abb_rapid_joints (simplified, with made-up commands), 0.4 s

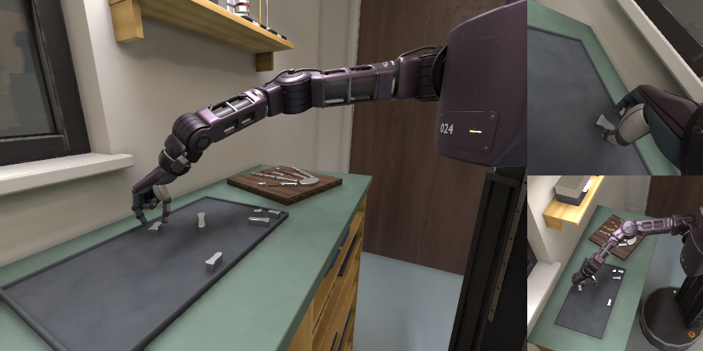R joints 87 15 -111 54 69 -45 56, 687 -75 39, 0 0 -100, 100 -1 0, 18, tips 13 18 105, 13 61 106, 5 36 62, -8 34 56, -17 33 50. Torso joints 629. Base. Camera 456 416 260, -1 -97 -26, -100 1 -2
MoveAbsJ [87.5,15.1,-110.9,54.2,69.0,-45.0,55.9], v10, fine, tool0;
g_MoveTo 18.2;
Set_thumb [12.8,17.8,104.6];
Set_index [12.8,61.0,105.7];
Set_middle [5.0,36.2,62.3];
Set_ring [-8.2,33.8,55.6];
Set_little [-17.3,33.0,49.9];
Set_torso [629.1];
Set_base [0.0,0.0,0.0];

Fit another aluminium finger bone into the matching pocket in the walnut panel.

MoveAbsJ [86.8,14.3,-113.0,52.8,69.8,-42.9,56.4], v30, fine, tool0;
g_MoveTo 10.4;
Set_thumb [12.8,22.8,104.6];
Set_index [12.8,55.0,105.7];
Set_middle [5.0,36.9,62.0];
Set_little [-17.6,32.8,50.4];
Set_torso [630.8];
Set_base [0.1,0.1,0.0];
